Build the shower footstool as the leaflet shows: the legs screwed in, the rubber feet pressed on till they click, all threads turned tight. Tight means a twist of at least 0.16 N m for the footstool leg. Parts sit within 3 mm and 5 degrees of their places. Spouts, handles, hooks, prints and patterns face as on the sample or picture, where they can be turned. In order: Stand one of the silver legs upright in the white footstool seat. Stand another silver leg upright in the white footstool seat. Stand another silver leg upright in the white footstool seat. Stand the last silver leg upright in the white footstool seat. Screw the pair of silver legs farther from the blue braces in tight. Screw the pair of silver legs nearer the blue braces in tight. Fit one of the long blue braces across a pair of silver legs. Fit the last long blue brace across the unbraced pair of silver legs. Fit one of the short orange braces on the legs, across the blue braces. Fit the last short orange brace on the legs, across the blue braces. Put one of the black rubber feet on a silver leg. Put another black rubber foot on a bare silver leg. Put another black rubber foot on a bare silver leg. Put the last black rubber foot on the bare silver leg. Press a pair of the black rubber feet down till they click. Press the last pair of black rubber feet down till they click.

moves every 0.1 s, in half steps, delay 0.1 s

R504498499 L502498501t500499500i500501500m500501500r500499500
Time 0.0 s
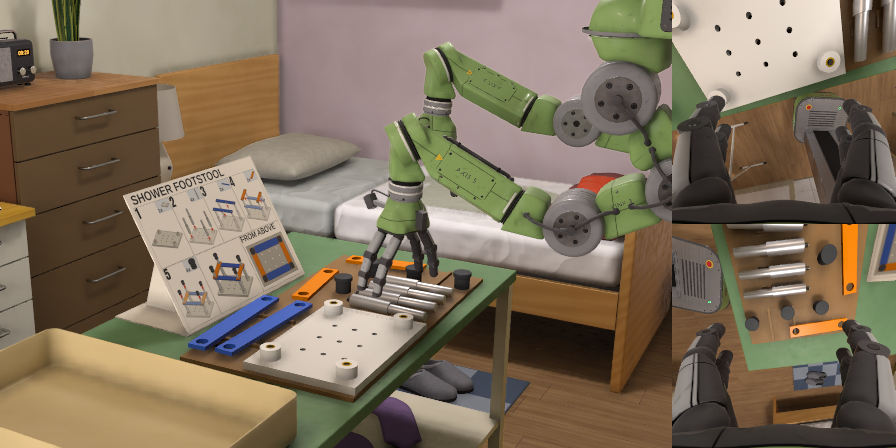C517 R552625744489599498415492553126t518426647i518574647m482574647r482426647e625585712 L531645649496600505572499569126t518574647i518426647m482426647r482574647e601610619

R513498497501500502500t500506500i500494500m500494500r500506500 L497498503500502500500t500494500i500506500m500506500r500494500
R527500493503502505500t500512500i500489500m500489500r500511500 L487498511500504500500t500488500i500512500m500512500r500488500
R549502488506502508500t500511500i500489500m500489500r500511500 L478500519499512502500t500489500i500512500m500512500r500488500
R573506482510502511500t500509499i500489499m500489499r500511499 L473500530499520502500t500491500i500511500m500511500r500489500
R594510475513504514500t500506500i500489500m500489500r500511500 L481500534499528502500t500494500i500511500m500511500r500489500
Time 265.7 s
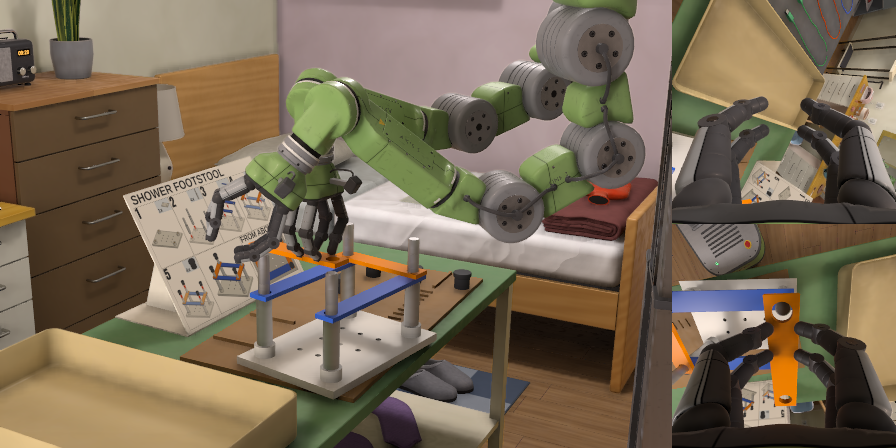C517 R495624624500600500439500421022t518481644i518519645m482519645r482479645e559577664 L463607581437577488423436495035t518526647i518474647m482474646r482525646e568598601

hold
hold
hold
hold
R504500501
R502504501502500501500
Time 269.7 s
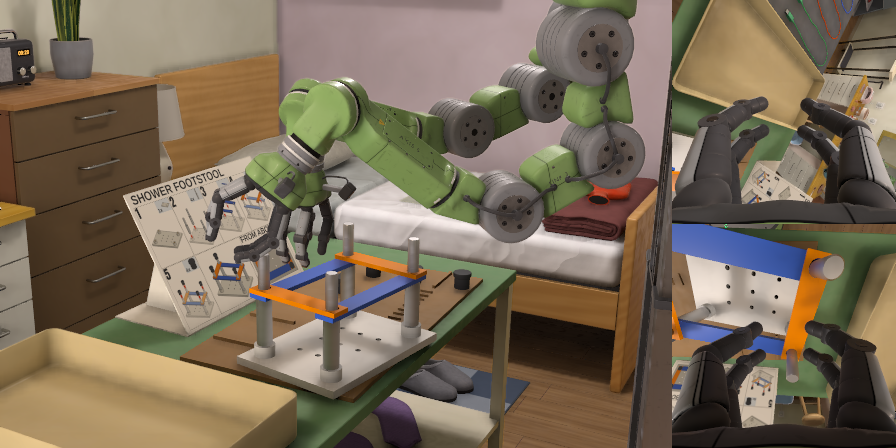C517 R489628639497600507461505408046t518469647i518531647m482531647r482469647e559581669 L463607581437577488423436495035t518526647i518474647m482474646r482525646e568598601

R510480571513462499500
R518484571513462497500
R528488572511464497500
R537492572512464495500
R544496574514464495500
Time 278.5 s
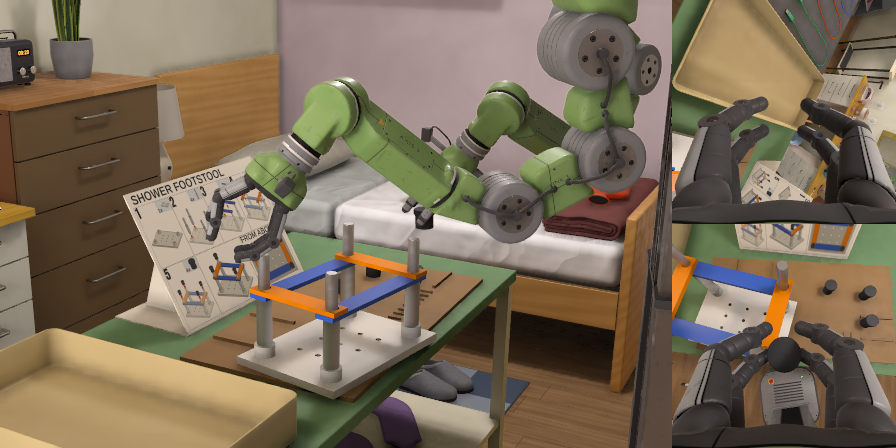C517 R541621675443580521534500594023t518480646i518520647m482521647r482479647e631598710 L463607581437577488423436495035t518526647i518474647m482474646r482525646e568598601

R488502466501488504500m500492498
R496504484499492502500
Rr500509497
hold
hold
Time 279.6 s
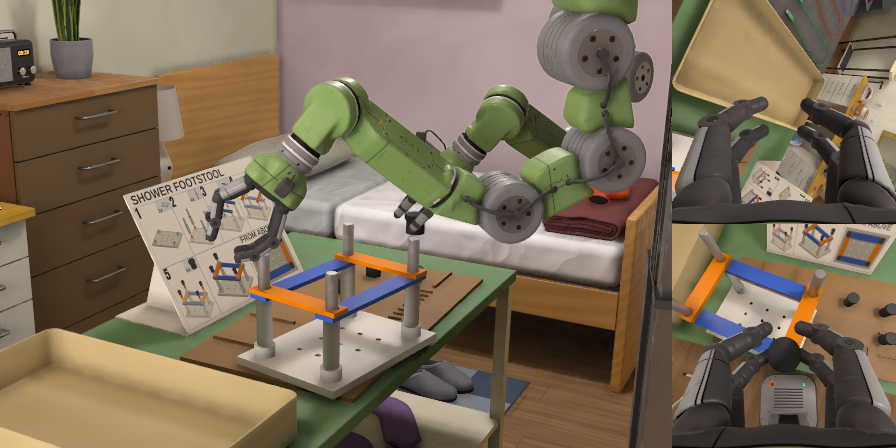C517 R537621666439578515523500597023t518480646i518520647m482521647r482479647e627599707 L463607581437577488423436495035t518526647i518474647m482474646r482525646e568598601

R501514502
R501514502
R501516502m500490497
R504518501
R504518501
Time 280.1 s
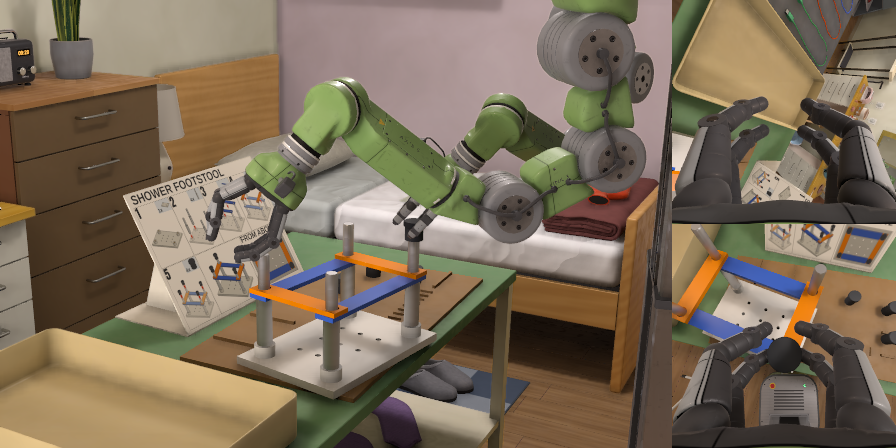C517 R536625667439578515524500597023t518480646i518520647m482522647r482479647e628601708 L463607581437577488423436495035t518526647i518474647m482474646r482525646e568598601

R504520501m500489496r500511497
R502516501
R502512501
R502506501m500488496
hold
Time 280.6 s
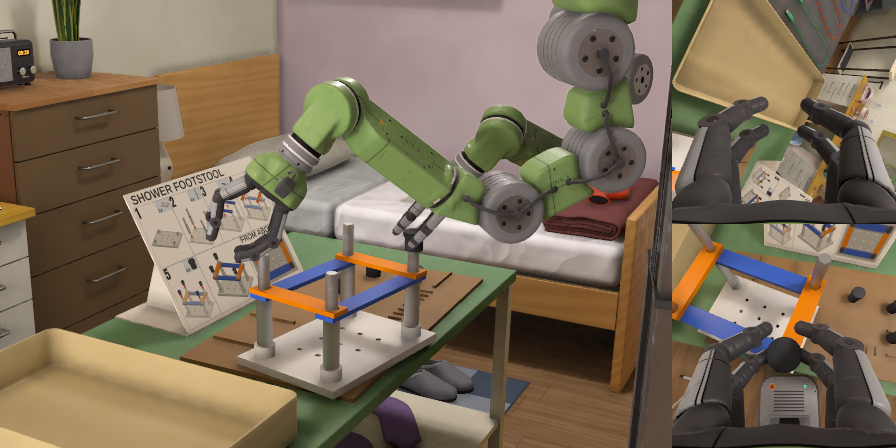C517 R536630667439578515524500597023t518480646i518520647m482521647r482479647e629602709 L463607581437577488423436495035t518526647i518474647m482474646r482525646e568598601

Rr500512496
hold
Rm500487497r500513496
Rt500494500i500506500m500494497r500506497
Rt500489500i500512500m500500498r500500497
Rm500502498r500498498
Rt500494500i500507500m500504499r500496498
Rm500504500r500496500
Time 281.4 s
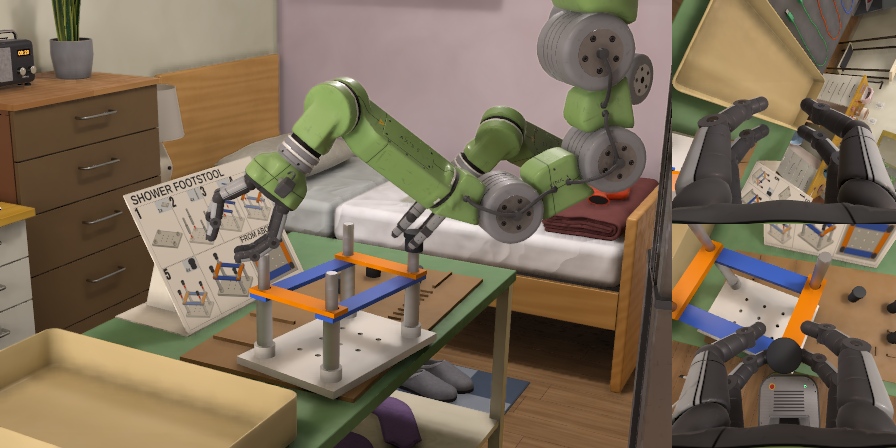C517 R536630667439578515524500597041t518471647i518528647m482523645r482477645e629602709 L463607581437577488423436495035t518526647i518474647m482474646r482525646e568598601

Rm500506501r500494501
R506494500m500506501r500494502
R513486499m500505501
R519472499m500503501
R527454501500502500500e499492504
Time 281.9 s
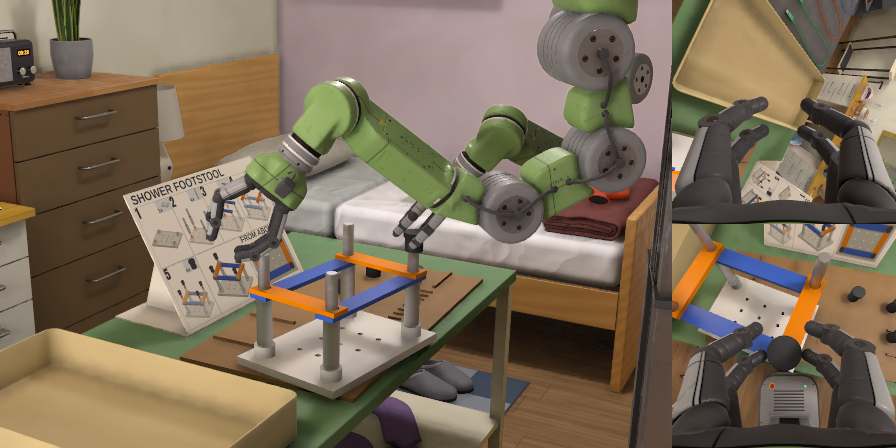C517 R537629667439578515524500597045t518469647i518531647m482530646r482470646e629602709 L463607581437577488423436495035t518526647i518474647m482474646r482525646e568598601

R519446515500504500500e498498499
R499448541500506500500e500506492 Le498500499
R478462567500508500500
R463478585500508500500
R456498596500510500500
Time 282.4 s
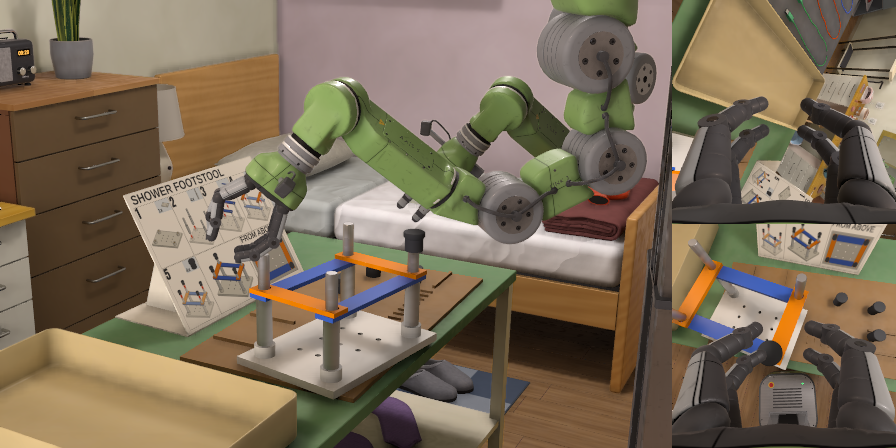C517 R538617675439578517528501596046t518469647i518531647m482532647r482469646e630602708 L463607581437577488423436495035t518526647i518474647m482474646r482525646e568598600

R455512598500510500500
R456528594502510501500
R458544588502508501500
R459558582502508501500
R463568577499510502500
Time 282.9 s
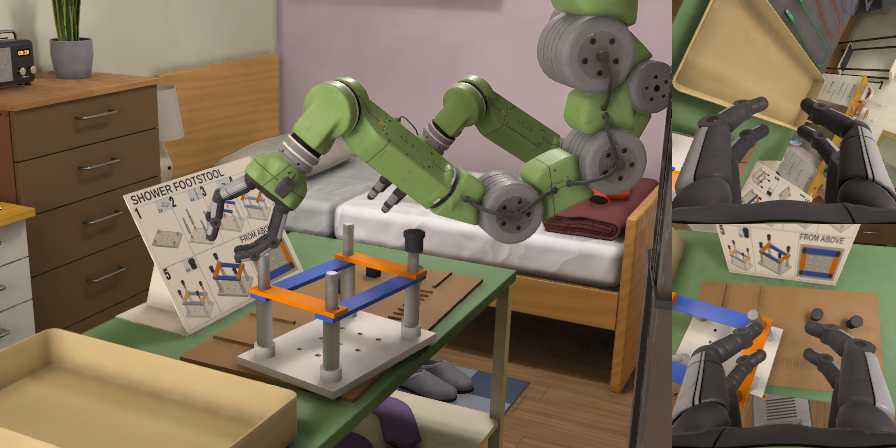C517 R526622700442578522535500594046t518469647i518531647m482532647r482469646e631605703 L463607581437577488423436495035t518526647i518474647m482474646r482525646e568598600

R469578570499510502500
R470584565501508502500
R471586563502508501500
R471588561500508500500
R472588559499508502500
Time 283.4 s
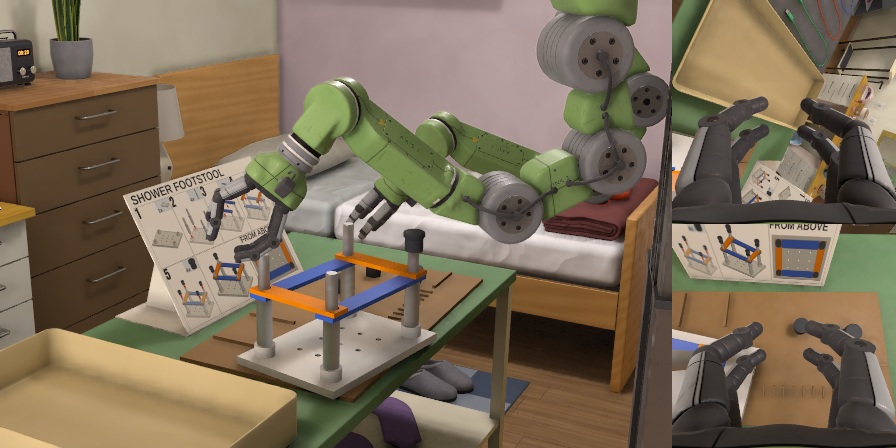C517 R517642719444578527543500591046t518469647i518531647m482532647r482469646e627610701 L463607581437577488423436495035t518526647i518474647m482474646r482525646e568598600

R472584557501508502500
R479570548501508502500
R485550533
R493528517
R498510506
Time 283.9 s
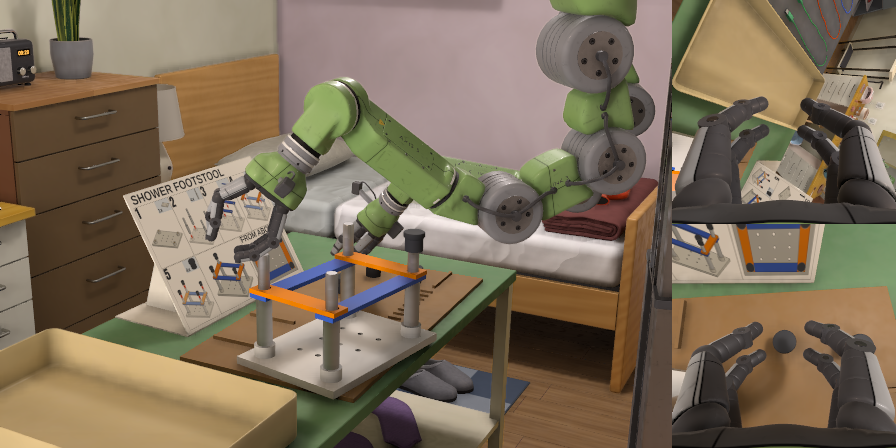C517 R510661732445578530548500588046t518469647i518531647m482531647r482469646e621615701 L463607581437577488423436495035t518526647i518474647m482474646r482525646e568598600

R502502501
hold
R502500499500502500500
hold
R502500501500500500500
